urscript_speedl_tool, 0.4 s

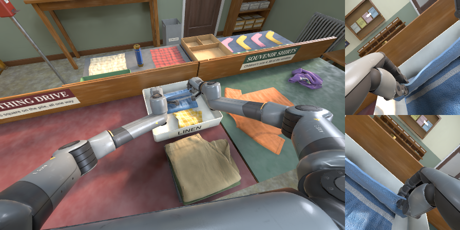R 113 580 631, -12 92 36, -37 -38 85, 0, tips 17 42 121, 24 56 124, 6 55 124, -13 51 121. L -78 589 567, -6 93 36, 22 37 -90, 0, tips 15 -39 124, 24 -51 125, 6 -52 126, -13 -48 121. Base. Head -8 53. Camera 674, 0 80 60, 100 0 0

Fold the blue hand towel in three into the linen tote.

speedl(in_tool([0.007, -0.069, 0.024, 0.12, -0.01, -0.01]), a=5) # right
rq_move(255) # right
set_thumb([0.000, 0.000, 0.000]) # right
set_index([0.000, 0.000, 0.000]) # right
set_middle([0.000, 0.000, 0.000]) # right
set_ring([0.000, 0.000, 0.000]) # right
speedl(in_tool([0.003, 0.068, 0.024, -0.11, 0.00, 0.01]), a=5) # left
rq_move(255) # left
set_thumb([0.000, 0.000, 0.000]) # left
set_index([0.000, 0.000, 0.000]) # left
set_middle([0.000, 0.000, 0.000]) # left
set_ring([0.000, 0.000, 0.000]) # left
set_base([0.000, 0.000, 0.000])
set_head([0.00, 0.00])
